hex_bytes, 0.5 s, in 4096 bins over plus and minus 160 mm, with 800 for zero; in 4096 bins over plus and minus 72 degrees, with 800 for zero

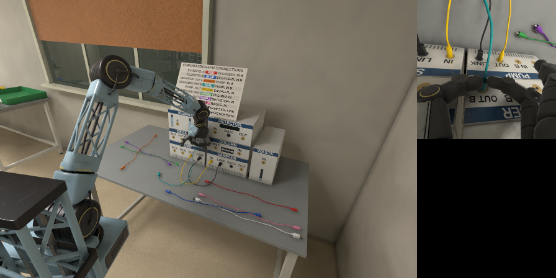R -41 613 1128, -4 94 34, -95 -14 27, 6, tips 0 -19 158, 30 94 176, 0 10 163, -30 95 176. Base. Camera 774, 2 45 89, 100 -4 0

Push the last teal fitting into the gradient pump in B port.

89E8566C1800800800D458007AD80080093574A8008937E6800908763800800800
